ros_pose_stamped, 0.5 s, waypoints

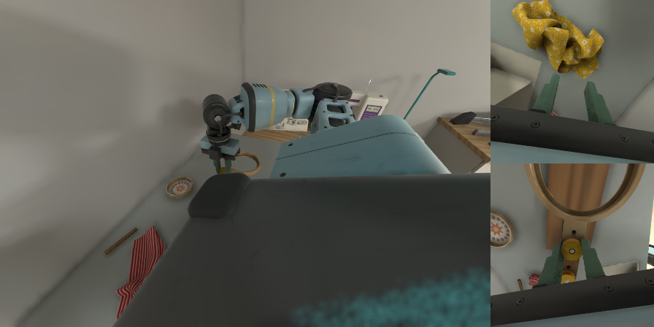R 323 -444 219, 0 -1 -100, -100 2 0, 27. L 391 267 217, 1 0 -100, 99 16 0, 38. Base. Head -70 40. Camera 113 -80 598, 26 -72 -65, -94 -34 0
right_pose: {position: {x: 0.3228, y: -0.4444, z: 0.2193}, orientation: {x: 0.700, y: -0.714, z: 0.002, w: 0.003}}
right_gripper: {position: 0.0269}
left_pose: {position: {x: 0.3906, y: 0.2666, z: 0.2168}, orientation: {x: 0.647, y: 0.763, z: 0.001, w: 0.003}}
left_gripper: {position: 0.0383}
base: {forward: 0.0000, left: 0.0000, turn_left: 0.000}
head: {pan: -1.228, tilt: 0.703}

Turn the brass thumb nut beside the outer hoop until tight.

right_pose: {position: {x: 0.3231, y: -0.4444, z: 0.2193}, orientation: {x: 0.767, y: -0.642, z: 0.002, w: 0.004}}
right_gripper: {position: 0.0379}
left_pose: {position: {x: 0.3907, y: 0.2667, z: 0.2166}, orientation: {x: 0.647, y: 0.763, z: 0.000, w: 0.003}}
base: {forward: 0.0001, left: -0.0001, turn_left: 0.000}
head: {pan: -1.225, tilt: 0.704}
